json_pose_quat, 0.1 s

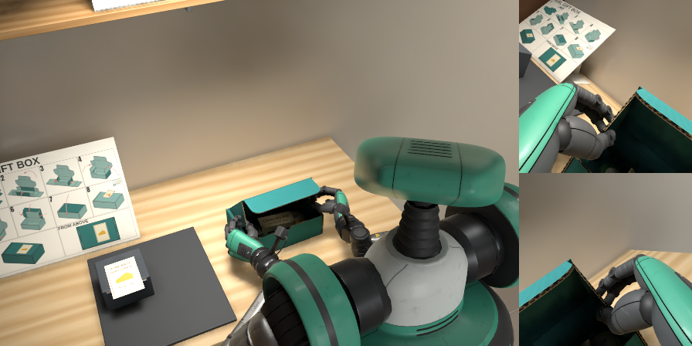R 534 -107 961, 84 46 -28, 53 -82 22, 5, tips 15 38 123, 24 61 126, 6 56 124, -10 43 56, -22 42 51. L 531 107 963, 85 -45 -27, -51 -83 -23, 3, tips 15 -41 123, 24 -62 126, 6 -57 125, -10 -43 56, -22 -42 51. Base. Camera -410 470 1912, 72 -32 -61, -43 -90 -4
{"right": {"position": [0.534, -0.107, 0.961], "rotation": [0.081, -0.747, -0.289, -0.593], "gripper": 0.005, "thumb": [0.015, 0.038, 0.123], "index": [0.024, 0.061, 0.126], "middle": [0.006, 0.056, 0.124], "ring": [-0.010, 0.043, 0.056], "little": [-0.022, 0.042, 0.051]}, "left": {"position": [0.531, 0.107, 0.963], "rotation": [0.073, 0.746, -0.283, 0.599], "gripper": 0.003, "thumb": [0.015, -0.041, 0.123], "index": [0.024, -0.062, 0.126], "middle": [0.006, -0.057, 0.125], "ring": [-0.010, -0.043, 0.056], "little": [-0.022, -0.042, 0.051]}, "base": [0.000, 0.000, 0.000]}

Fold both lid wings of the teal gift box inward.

{"right": {"position": [0.534, -0.105, 0.960], "rotation": [0.084, -0.747, -0.292, -0.591], "gripper": 0.009, "thumb": [0.014, 0.037, 0.124], "index": [0.023, 0.062, 0.126], "middle": [0.006, 0.059, 0.125], "ring": [-0.010, 0.043, 0.055], "little": [-0.021, 0.041, 0.052]}, "left": {"position": [0.532, 0.104, 0.962], "rotation": [0.077, 0.746, -0.287, 0.596], "gripper": 0.000, "thumb": [0.015, -0.050, 0.120], "index": [0.023, -0.053, 0.123], "middle": [0.006, -0.055, 0.124], "ring": [-0.010, -0.044, 0.056], "little": [-0.022, -0.042, 0.052]}}
